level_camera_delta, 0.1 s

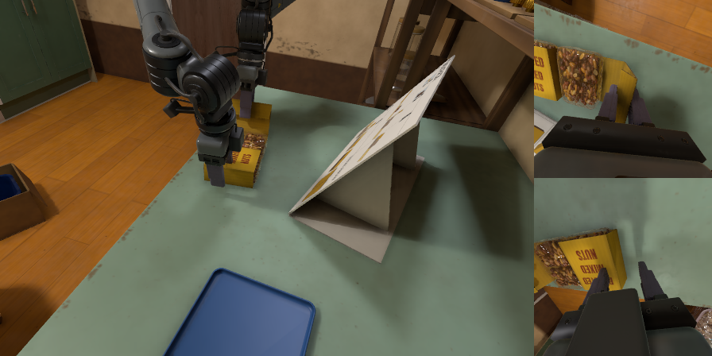R -63 384 493, 4 97 23, -15 23 -96, 54. L -25 371 737, -2 99 -17, 15 17 97, 23. Base. Camera 432, 5 63 78, 100 -8 0

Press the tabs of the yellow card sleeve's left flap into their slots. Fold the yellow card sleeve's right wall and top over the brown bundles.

R499503503500500500501 L500500501500500500478 B500500500
